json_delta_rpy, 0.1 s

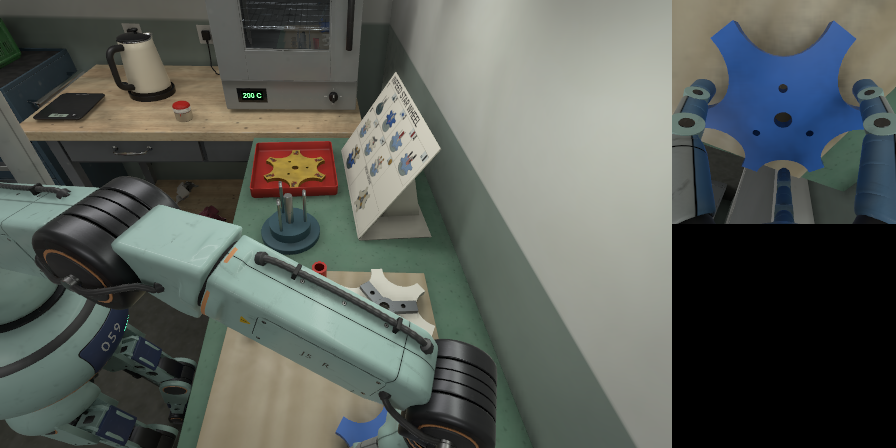R 650 -236 60, -1 0 -100, 100 0 -1, 142, tips 0 -82 147, 71 41 147, -71 41 147. Base. Camera 539 -347 631, 2 72 -70, 100 0 3

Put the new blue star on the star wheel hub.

{"arm": {"position": {"x": 0.1, "y": -0.3, "z": -7.2}}}
